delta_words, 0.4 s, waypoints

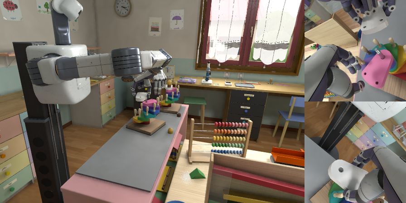R -53 288 961, 0 100 3, -98 0 19, 52, tips 15 12 124, 24 77 126, 6 80 126, -10 43 56, -22 42 50. L 29 304 1091, 0 100 0, -22 0 98, 23, tips 15 -27 124, 24 -65 125, 6 -65 125, -10 -40 66, -21 -39 59. Base. Camera 1322, 0 32 95, 100 -1 0

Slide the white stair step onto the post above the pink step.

R right 27 up 13 away 103 cw 1 close 14t501521497i499490499m500489498r500500500l500500500 L left 32 down 76 away 150 tipaway 0 close 1t500499500i500500500m500500500r500501500l500500499 B500500500
